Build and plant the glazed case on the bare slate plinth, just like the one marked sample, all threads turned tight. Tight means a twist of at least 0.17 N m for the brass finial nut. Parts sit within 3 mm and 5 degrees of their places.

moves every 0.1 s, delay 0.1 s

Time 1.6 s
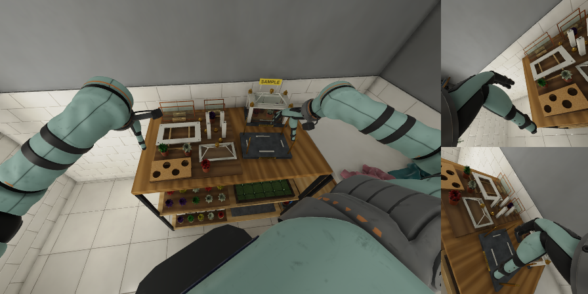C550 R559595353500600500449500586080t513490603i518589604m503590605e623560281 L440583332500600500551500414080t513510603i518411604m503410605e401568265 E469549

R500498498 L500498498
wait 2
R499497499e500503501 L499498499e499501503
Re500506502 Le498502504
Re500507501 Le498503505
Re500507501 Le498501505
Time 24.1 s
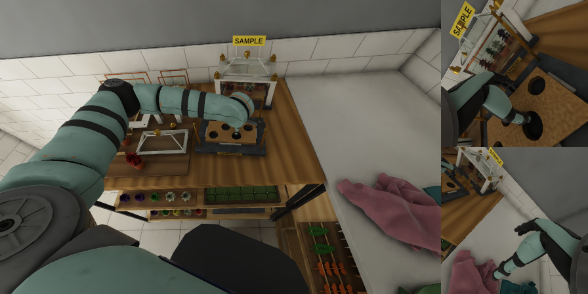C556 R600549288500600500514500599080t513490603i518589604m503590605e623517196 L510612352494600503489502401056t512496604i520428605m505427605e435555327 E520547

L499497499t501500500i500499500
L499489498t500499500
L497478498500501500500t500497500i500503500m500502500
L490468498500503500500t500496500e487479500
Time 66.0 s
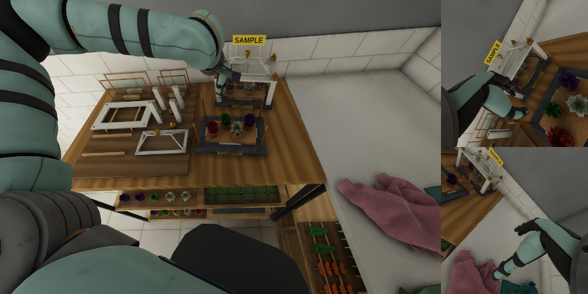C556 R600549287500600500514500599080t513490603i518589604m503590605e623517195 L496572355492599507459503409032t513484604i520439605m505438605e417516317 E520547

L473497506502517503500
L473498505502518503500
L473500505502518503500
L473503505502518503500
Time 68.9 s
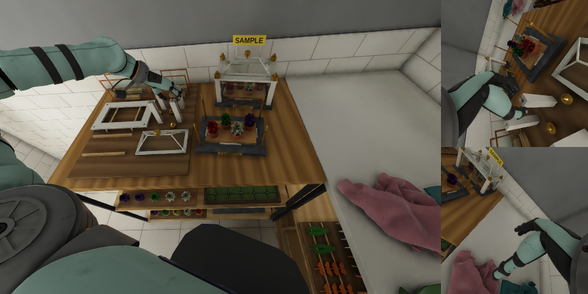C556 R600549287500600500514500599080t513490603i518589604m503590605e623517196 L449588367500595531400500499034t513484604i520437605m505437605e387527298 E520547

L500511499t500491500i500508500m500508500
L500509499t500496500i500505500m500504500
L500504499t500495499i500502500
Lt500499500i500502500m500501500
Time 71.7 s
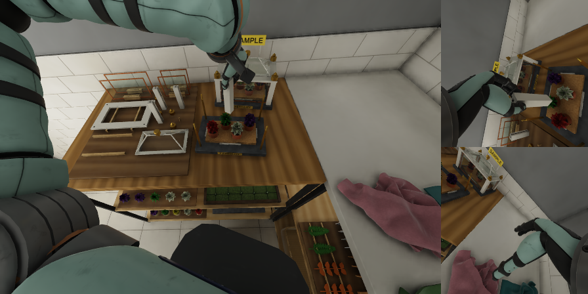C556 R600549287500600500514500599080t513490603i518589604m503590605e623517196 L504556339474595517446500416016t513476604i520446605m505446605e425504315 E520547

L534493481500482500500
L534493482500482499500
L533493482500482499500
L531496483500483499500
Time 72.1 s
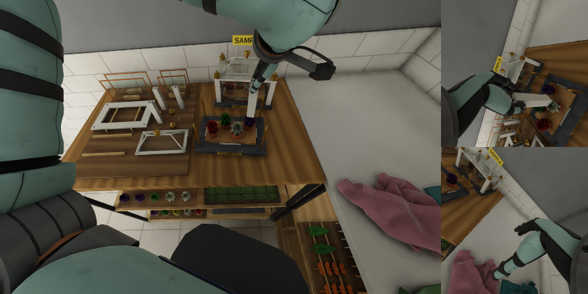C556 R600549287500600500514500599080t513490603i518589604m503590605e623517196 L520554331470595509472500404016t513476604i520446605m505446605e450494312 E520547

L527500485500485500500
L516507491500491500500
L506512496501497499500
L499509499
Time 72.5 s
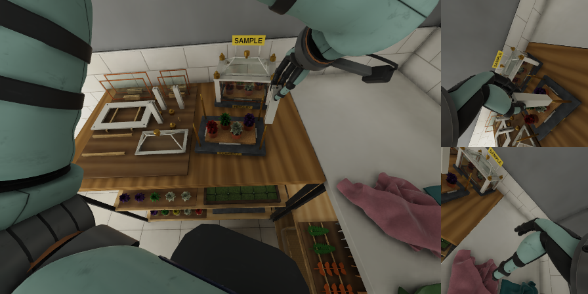C556 R600549288500600500514500599080t513490603i518589604m503590605e622517196 L530556326469595503490500400016t513476604i520446605m505446605e468491305 E520547

hold
hold
hold
L500499499
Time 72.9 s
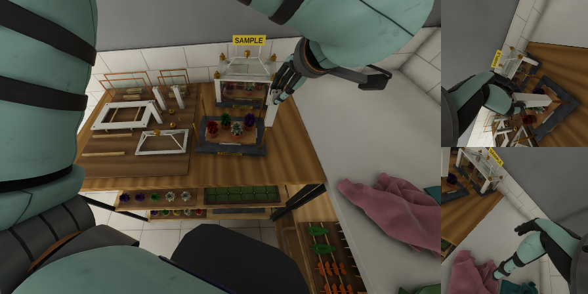C556 R600549287500600500514500599080t513490603i518589604m503590605e623517196 L530558326469595503490500400016t513476604i520446605m505446605e469492305 E520547

hold
L498499500499500500500
L498500500498500501500
L498501500498501502500
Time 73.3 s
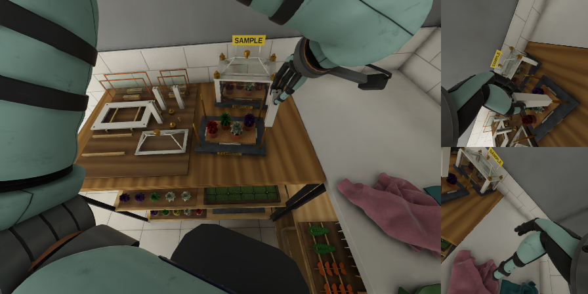C556 R600549287500600500514500599080t513490603i518589604m503590605e623517196 L530558326469595502490499400016t513476604i520446605m505446605e469492305 E520547

hold
hold
hold
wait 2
L497498500
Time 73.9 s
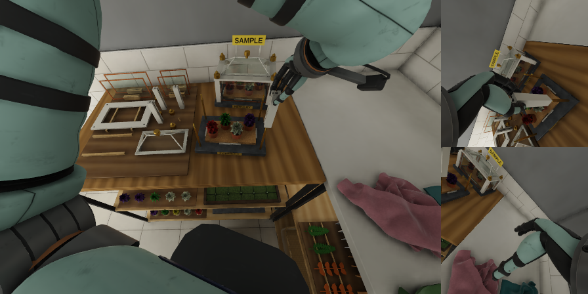C556 R600549287500600500514500599080t513490603i518589604m503590605e623517196 L530559326468595501489498401016t513476604i520446605m505446605e470492305 E520547

hold
Lt499494499i500502500m500502500
hold
hold
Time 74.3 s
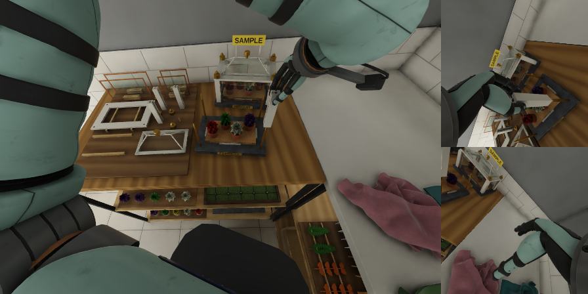C556 R600549287500600500514500599080t513490603i518589604m503590605e623517196 L529558326468595501489498401016t513476604i520446605m505446605e469492306 E520547

hold
hold
L498499499
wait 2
L499498499501499500500t501495498m499504498
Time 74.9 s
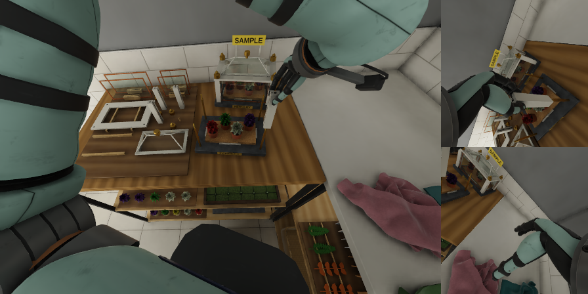C556 R600549287500600500514500599080t513490603i518589604m503590605e623517196 L529559326468595501489498401016t512475605i520446606m506446606e469492306 E520547

L499498498502498500500
L499498498503498500500
L499498498503498500500
L499498499
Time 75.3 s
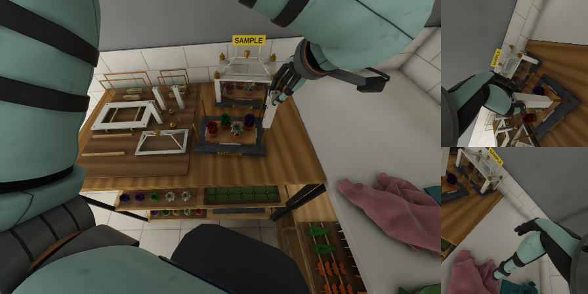C556 R600549287500600500514500599080t513490603i518589604m503590605e623517196 L529559326467594503491500400016t513475604i520446606m505446605e470492304 E520547

hold
hold
Li500503499m500502499
hold
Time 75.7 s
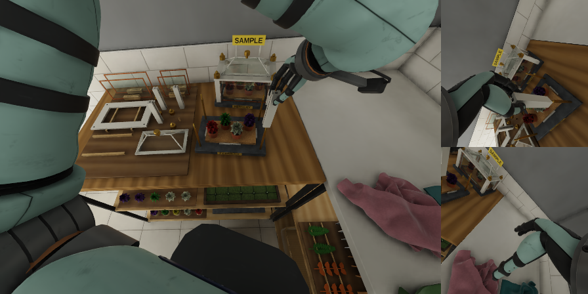C556 R600549287500600500514500599080t513490603i518589604m503590605e623517196 L530558326467594504493502400016t513475604i520446606m505446605e471491304 E520547

hold
hold
hold
L499499500500501499500
L498499500500503498500
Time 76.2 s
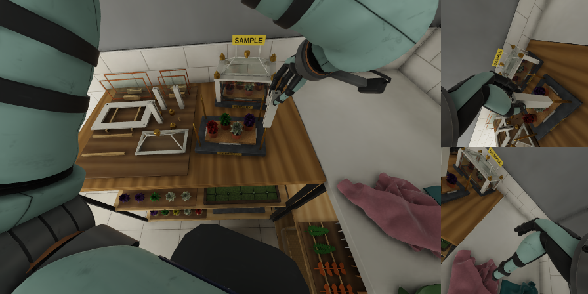C556 R600549287500600500514500599080t513490603i518589604m503590605e623517196 L530558326467594504492502400016t513475604i520446605m505446605e471491304 E520547

hold
hold
hold
hold
hold
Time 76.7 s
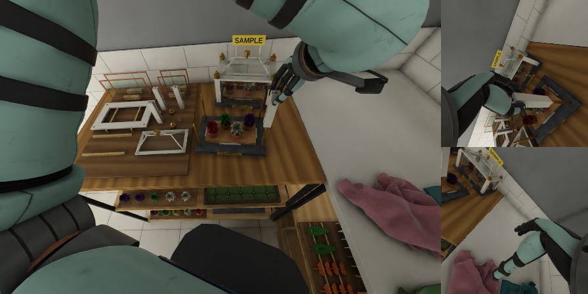C556 R600549287500600500514500599080t513490603i518589604m503590605e623517196 L530559326469595505490502401016t513475604i520446605m505446605e470492305 E520547

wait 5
L499499499
L499500499499500499500
L499501499
L498503500
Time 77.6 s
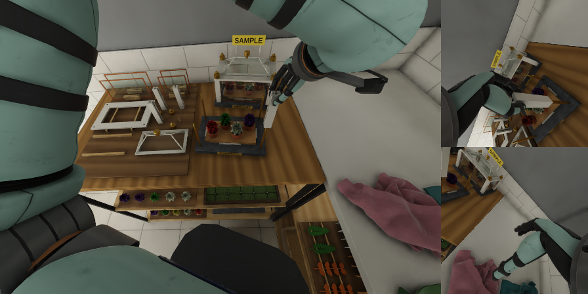C556 R600549287500600500514500599080t513490603i518589604m503590605e623517196 L530559326470595504490501401016t513475604i520446605m505446605e469492305 E520547

L498504500
L499504499
hold
hold
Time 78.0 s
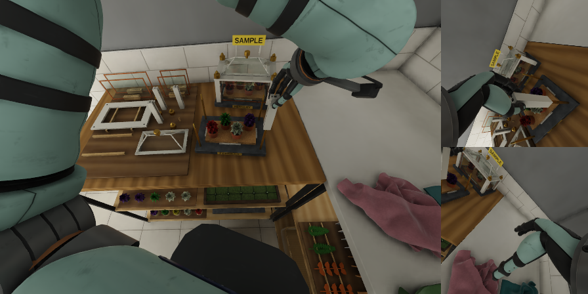C556 R600549287500600500514500599080t513490603i518589604m503590605e623517196 L530561326470595504490501401016t513475604i520446605m505446605e470493306 E520547

hold
L498507499
L498516499
L499523500
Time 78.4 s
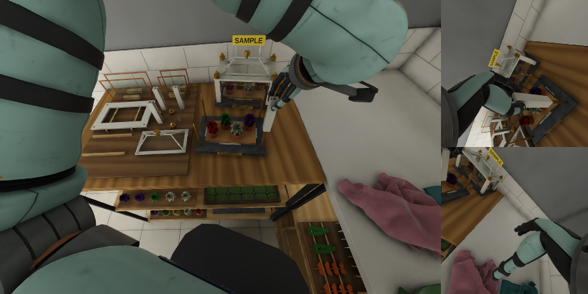C556 R600549287500600500514500599080t513490603i518589604m503590605e623517196 L530564326470595504490501401016t513475604i520446605m505446605e470493306 E520547

L499528500
L499534499
L498538499
L498535499e510523510
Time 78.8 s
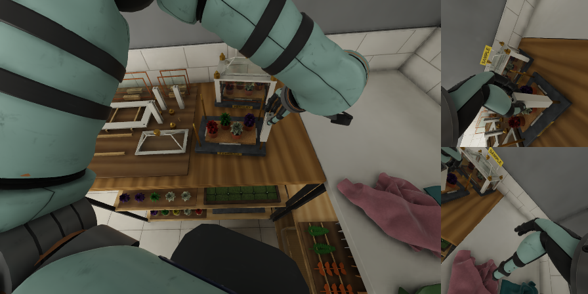C556 R600549287500600500514500599080t513490603i518589604m503590605e623517196 L530578326469595504490501401016t513475604i520446605m505446605e474499309 E520547

L499528499t501496499e508520508
L499520499t500499500i500501500m500501500e507515505
L499512499t500501500i500499500m500499500e504511504
L499505499t500501500i500498500m500498500
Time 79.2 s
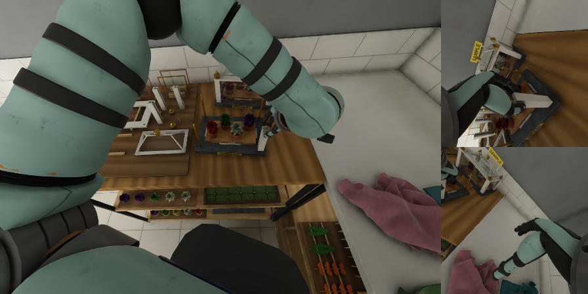C556 R600549288500600500514500599080t513490603i518589604m503590605e623517196 L530591326469595504490501400017t513476604i520446605m505446605e478508312 E520547

Lt500502500i500498500m500498500
Lt500503500i500497500m500497500
Lt500505500i500494500m500495500
Lm500495500
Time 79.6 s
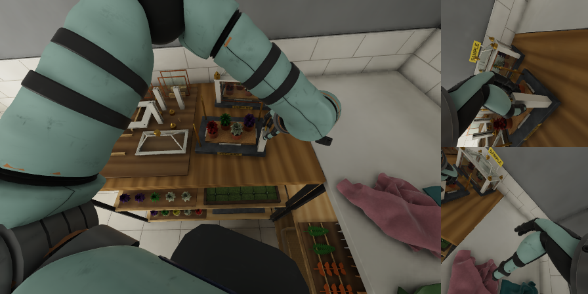C556 R600550288500600500514500599080t513490603i518589604m503590605e623517196 L530592326470595504490501401022t513478604i520443605m505443605e478509313 E520547

hold
L498497499t500502500
L498489499
L497479500t500502500i500499500m500498500
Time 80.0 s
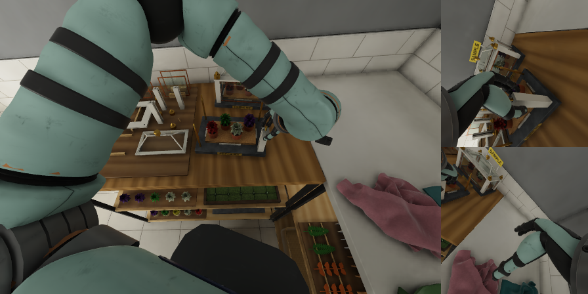C556 R600550288500600500514500599080t513490603i518589604m503590605e623517196 L530590326470595504490501401031t512482604i520439605m505439605e478508312 E520547

L489470504500499499500
L478467508500499498500
L466477512500499497500
L456490516500499497500
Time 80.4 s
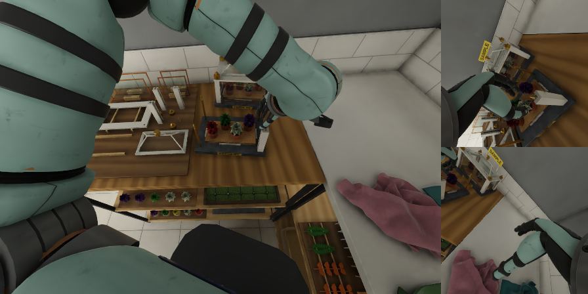C556 R600550288500600500514500599080t513490603i518589604m503590605e623517196 L523579329472596504491501400033t512483604i520438605m505437605e470501312 E520547

L451498519500498497500
L451502519500498496500e447508510
L452503518500499496500e445511507
L451503518500498497500e445512502
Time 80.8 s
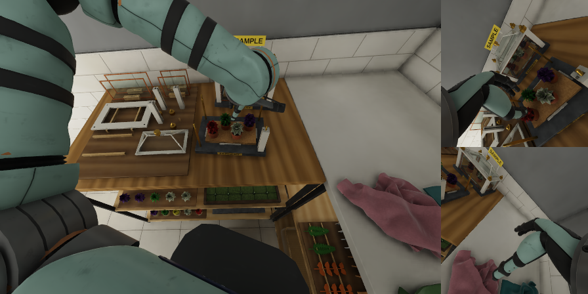C556 R600549287500600500514500599080t513490603i518589604m503590605e623517196 L503579337478598503493502400033t512483604i520438605m505437605e447500316 E520547

L451502518500498497500
L452502518500499496500
L452502518500498496500
L451503518499498497500
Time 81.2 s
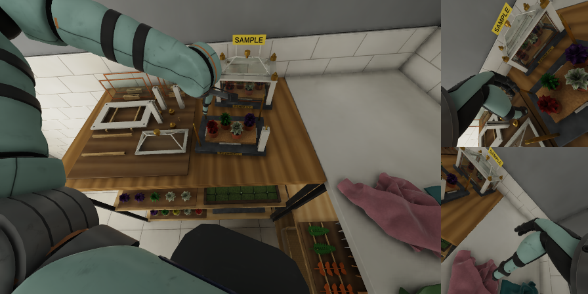C556 R600549287500600500514500599080t513490603i518589604m503590605e623517195 L482580345485599503495502400033t512483604i520438605m505437605e421506314 E520547

L451503519499499496500
L452503518500499496500
L452502518500498496500
L452502518500498496500
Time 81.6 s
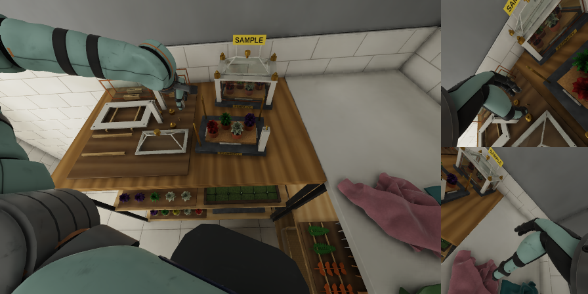C556 R600549287500600500514500599080t513490603i518589604m503590605e623517195 L461582354491600501497501400033t512483604i520438605m505437605e400514305 E520547

L452502518500498496500
L453502518500498496500
L456502517500499497500
L460502515500499497500
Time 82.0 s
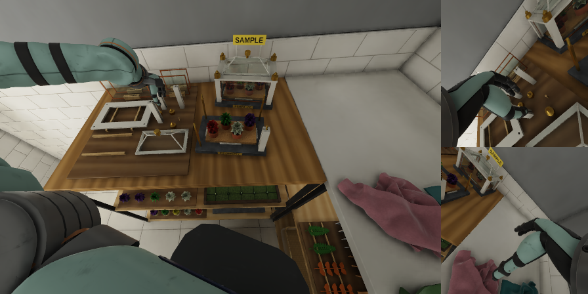C556 R600549287500600500514500599080t513490603i518589604m503590605e623517196 L440583363497600500500500400033t512483604i520438605m505437605e387519293 E520547

L469501511500499498500
L480499507500499499500
L490499503
hold
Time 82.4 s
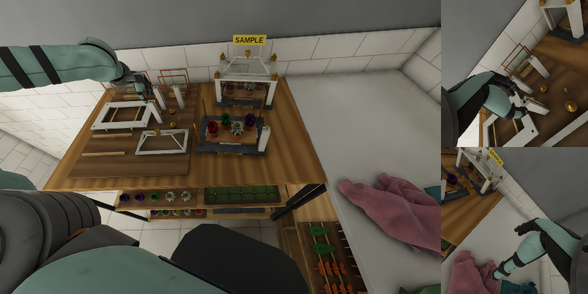C556 R600549287500600500514500599080t513490603i518589604m503590605e623517196 L428584367500600500501500400033t512483604i520438605m505437605e383521288 E520547

L500498499
L500498499
L500500499
L500508499
L501515499t500498500i500503500m501503500
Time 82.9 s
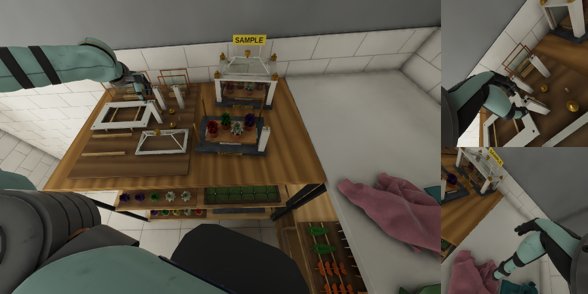C556 R600549287500600500514500599080t513490603i518589604m503590605e623517196 L428585368500600500501500400033t512483604i520438605m505437605e383521288 E520547

L501517499500500499500t500492500i500509500m501508500
L500514499t500496500i500502500m500504500
L500508499t501495499i499502499m500502499
Lt500500501i500503500m500502500
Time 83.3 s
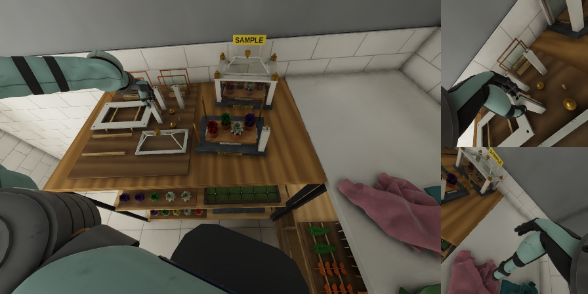C556 R600549287500600500514500599080t513490603i518589604m503590605e623517196 L428592368500600500501500400023t512479604i520443606m506442605e383522290 E520547

Lt500497500i500505500m500505500
Lm500504500
Lt500495500i500503500m500504500
Lt500497500m500500499
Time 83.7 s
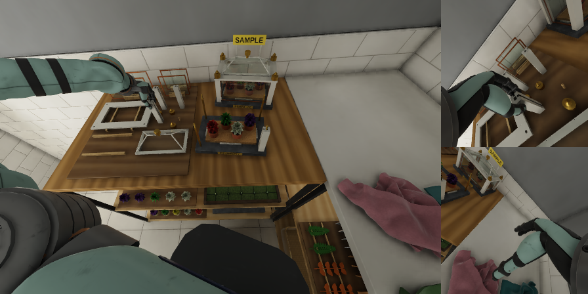C556 R600549287500600500514500599080t513490603i518589604m503590605e623517196 L428593368500600500501500400018t513477604i520446605m505446605e384522290 E520547

Lt501495499i499503499m500501499
hold
Lt501494499i499504499m500504500e502497502
L501498499
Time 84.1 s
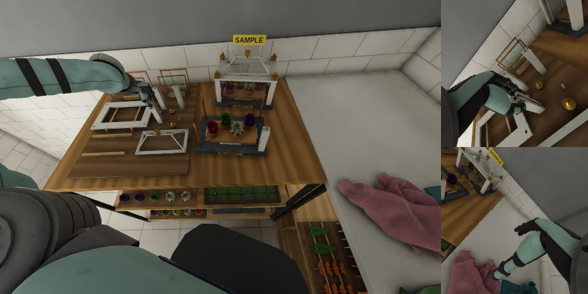C556 R600549287500600500514500599080t513490603i518589604m503590605e623517196 L428593368500600500501500400017t513476604i520447605m506446605e384522290 E520547

hold
hold
hold
L500488499
L501478498500501500500
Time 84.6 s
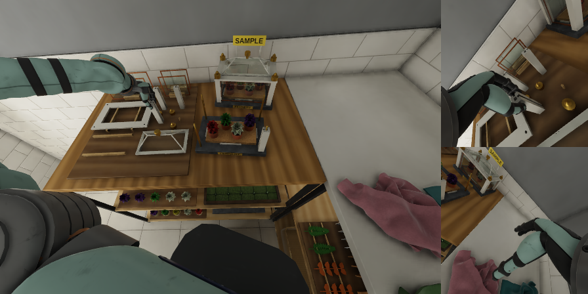C556 R600549288500600500514500599080t513490603i518589604m503590605e623517196 L429593368500600500501500400016t513476605i520447606m506447605e384522291 E520547

L506472498500506500500
L512471499500511500500
L516476499500515500500
L518483499500518500500
